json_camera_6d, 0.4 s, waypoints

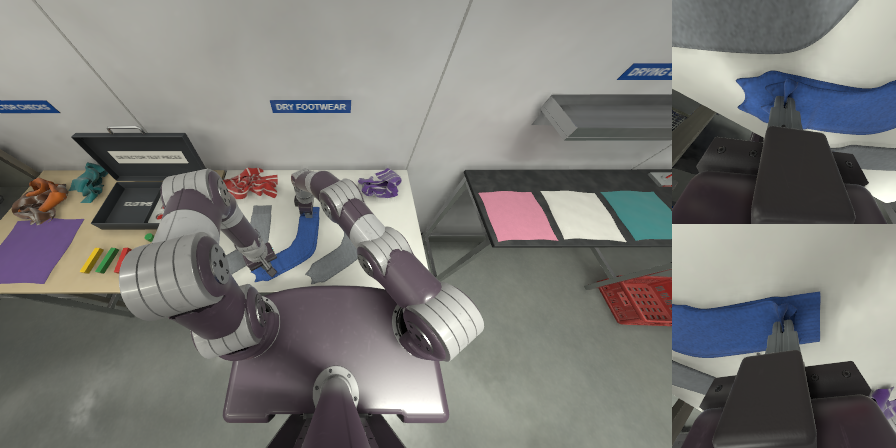R -115 -41 962, 0 49 87, 4 -87 49, 3. L -258 160 847, 0 51 86, 86 -44 26, 3. Base. Head 0 60. Camera 1696, 0 -50 -87
{"right": {"position": [-0.115, -0.041, 0.962], "rotation": [-0.999, -0.036, 0.016, 0.039, -0.869, 0.493], "gripper": 0.003}, "left": {"position": [-0.258, 0.160, 0.847], "rotation": [-0.510, -0.742, 0.436, 0.860, -0.440, 0.258], "gripper": 0.003}, "base": [0.000, 0.000, 0.000], "head": [0.000, 1.048]}

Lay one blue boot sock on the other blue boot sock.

{"right": {"position": [-0.113, -0.041, 0.962], "rotation": [-0.999, -0.040, 0.018, 0.044, -0.870, 0.491], "gripper": 0.001}, "left": {"position": [-0.258, 0.160, 0.847], "rotation": [-0.506, -0.748, 0.430, 0.863, -0.434, 0.260], "gripper": 0.000}, "base": [0.001, -0.001, -0.001], "head": [0.000, 1.048]}
